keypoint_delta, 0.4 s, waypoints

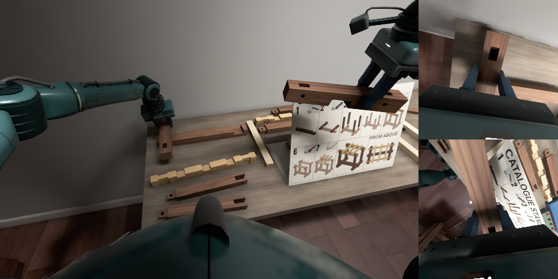R 349 225 334, 0 100 0, 18 0 98, 40. L -182 490 521, 4 97 24, 98 -9 20, 40. Base. Head 0 48. Camera 1350, 0 74 67, 100 0 0

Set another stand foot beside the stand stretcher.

R500499500502501510498501490 L497506502464506486539499501 B500500500 E500499
